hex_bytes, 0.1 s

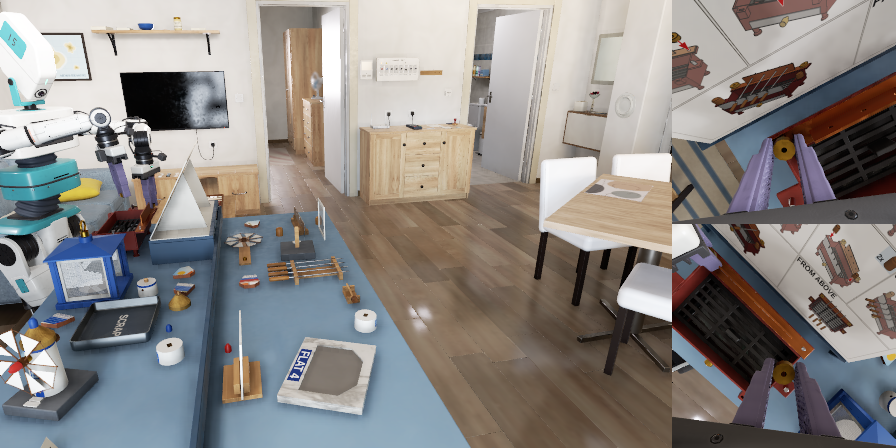R -738 409 1462, 10 99 5, 74 -4 -67, 26. L -744 517 1678, 0 100 0, -13 0 -99, 26. Base. Camera 640, 0 34 94, 100 1 0

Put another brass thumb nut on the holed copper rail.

7F487389983C7B8737FFF800800800800800800FFD800800800
